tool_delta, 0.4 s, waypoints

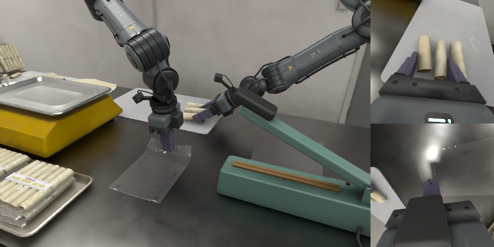R -43 400 688, 7 98 16, -40 17 -90, 2. L 57 407 928, -78 56 26, 32 0 95, 70. Base. Camera 433, 0 43 90, 100 -1 0

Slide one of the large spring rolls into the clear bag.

R500500500500500500498 L501500499500500500494 B500500500
